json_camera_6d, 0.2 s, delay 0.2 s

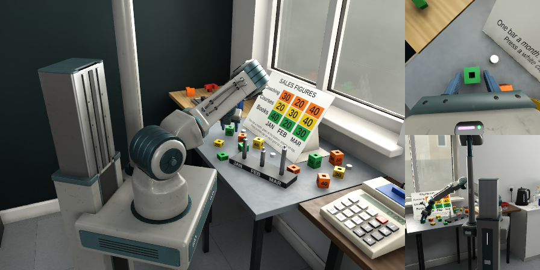R 130 -33 1503, 12 60 79, 95 15 -26, 52. Base. Camera 1414, 0 -90 -43
{"arm": {"position": [0.130, -0.033, 1.503], "rotation": [0.273, -0.783, 0.559, 0.954, 0.147, -0.260], "gripper": 0.052}, "base": [0.000, 0.000, 0.000]}

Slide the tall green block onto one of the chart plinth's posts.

{"arm": {"position": [0.132, -0.026, 1.512], "rotation": [0.273, -0.785, 0.557, 0.954, 0.147, -0.261], "gripper": 0.052}, "base": [0.000, 0.000, 0.000]}
